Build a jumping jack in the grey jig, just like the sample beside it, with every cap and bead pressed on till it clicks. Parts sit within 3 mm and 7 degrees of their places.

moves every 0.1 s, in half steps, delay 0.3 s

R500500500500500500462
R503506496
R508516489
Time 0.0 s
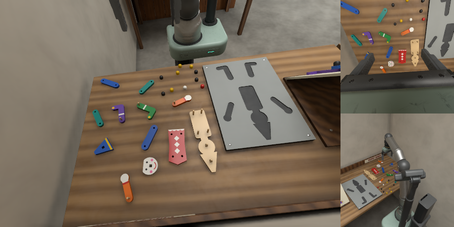C559 R484550340500600500599500510110e507505427

R519534479
R531554470500498500500
R541572457
R547584448500498500500
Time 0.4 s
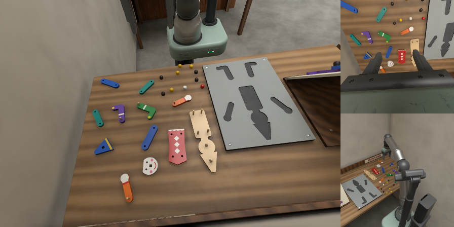C559 R485553339500600500599500510072e507505426

R550590445500496500500
R550592445
R552594445
R552594445498498500500
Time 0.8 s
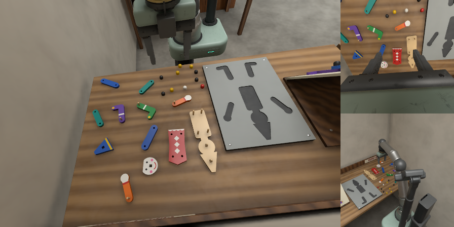C559 R493567330500600500599500512072e509508419

R550592445498496500500
R548592447
R545590452500498500500
R536580463
